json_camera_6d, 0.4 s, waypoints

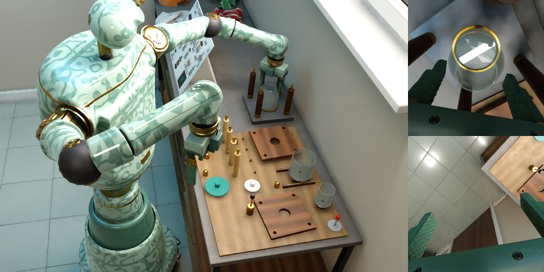R -5 69 1105, -3 72 70, 40 -63 66, 110. L 291 -218 1912, -3 71 70, 82 41 -38, 74. Base. Camera 1314, 3 -71 -70
{"right": {"position": [-0.005, 0.069, 1.105], "rotation": [-0.914, -0.301, 0.272, 0.404, -0.631, 0.663], "gripper": 0.110}, "left": {"position": [0.291, -0.218, 1.912], "rotation": [0.565, -0.570, 0.597, 0.825, 0.414, -0.385], "gripper": 0.074}, "base": [0.000, 0.000, 0.000]}

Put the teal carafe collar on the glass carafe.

{"right": {"position": [-0.006, 0.069, 1.105], "rotation": [-0.914, -0.301, 0.272, 0.404, -0.631, 0.662], "gripper": 0.110}, "left": {"position": [0.293, -0.282, 1.850], "rotation": [0.565, -0.569, 0.598, 0.825, 0.414, -0.385], "gripper": 0.074}, "base": [0.000, 0.000, 0.000]}
